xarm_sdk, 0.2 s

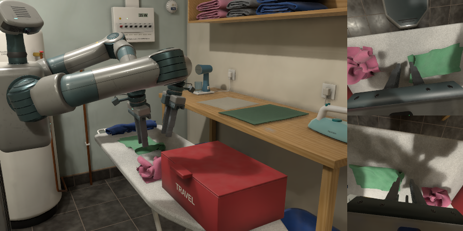R 577 -136 967, -21 5 -98, -1 -100 -5, 33. L 471 -134 942, 12 7 -99, -1 100 7, 31. Base. Camera 38 -1261 1369, 44 86 -25, 89 -46 -2
right.set_servo_cartesian([577.4, -135.8, 967.1, -177.1, 12.0, 0.0])
right.set_gripper_position(219)
left.set_servo_cartesian([470.7, -134.1, 941.7, 176.0, 7.0, -179.6])
left.set_gripper_position(208)
base.move(0.0, 0.0, 0.0)

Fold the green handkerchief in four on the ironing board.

right.set_servo_cartesian([575.6, -135.6, 967.0, -177.1, 12.0, 0.0])
left.set_servo_cartesian([469.9, -129.7, 943.7, 176.0, 6.9, -179.1])
base.move(0.0, 0.1, 0.0)
